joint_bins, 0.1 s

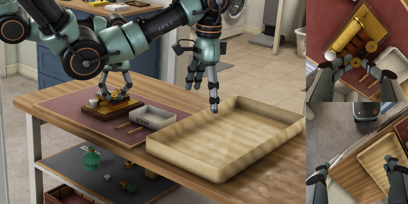R joints 30 -10 87 -10 -117 -89, 563 -184 257, 0 1 -100, 0 100 1, 126, tips 0 -75 146, 12 74 147, -12 74 147. L joints 3 12 90 12 -93 163, 448 299 80, 0 0 -100, 96 -30 0, 20, tips 0 18 145, 12 -19 147, -12 -18 147. Torso joints 890. Base. Camera 124 -1253 693, 26 89 -37, 96 -27 4

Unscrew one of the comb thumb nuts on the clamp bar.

128 128 128 128 128 128 255 128 128 128 128 128 128 128 128 128 128 128 129 128 128 86 51 128 129 128 128 127 128 128 127 128 128 128 128 128
